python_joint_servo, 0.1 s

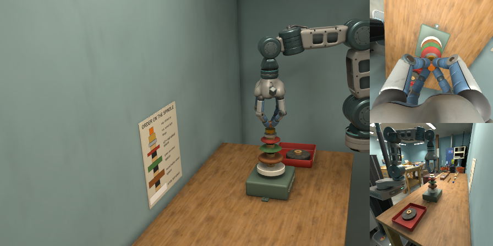R joints -20 0 -1 102 0 79 48, 513 171 263, 0 0 -100, 89 -45 0, 14, tips 0 -16 156, 16 0 157, 0 18 156, -17 0 156. Torso joints 590. Base. Camera 217 1485 724, 41 -86 -32, -91 -41 -8
arm.servo_j([-0.354, -0.009, -0.024, 1.788, -0.004, 1.374, 0.830])
arm.gripper.move(0.014)
arm.move_thumb(0.000, -0.016, 0.156)
arm.move_index(0.016, 0.000, 0.157)
arm.move_middle(0.000, 0.018, 0.156)
arm.move_ring(-0.017, 0.000, 0.156)
torso.move(0.590)
base.move(0.000, 0.000, 0.000)

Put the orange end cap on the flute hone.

arm.servo_j([-0.355, -0.009, -0.022, 1.807, -0.004, 1.353, 0.830])
arm.gripper.move(0.000)
arm.move_thumb(0.000, 0.015, 0.134)
arm.move_index(-0.031, 0.000, 0.114)
arm.move_middle(0.000, -0.029, 0.113)
arm.move_ring(0.029, 0.000, 0.114)
